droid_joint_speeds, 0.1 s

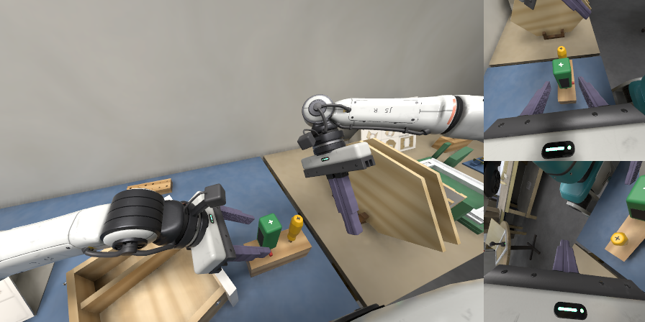R joints 109 59 -112 109 -48 115 125, 244 -301 246, -73 -3 -68, 65 29 -71, 0. L joints 71 27 -80 127 -112 57 -168, 315 -111 193, 4 -70 -71, -100 -6 0, 72. Torso joints 388. Base. Camera 151 -26 568, 73 -23 -64, -30 -95 0

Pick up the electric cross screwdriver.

[0.00, 0.00, 0.00, 0.01, 0.01, 0.00, 0.01, 1.00, -0.15, -0.27, -0.17, -0.28, -0.29, -0.10, 0.01, 0.44, 0.000, 0.000, 0.000, 0.00]
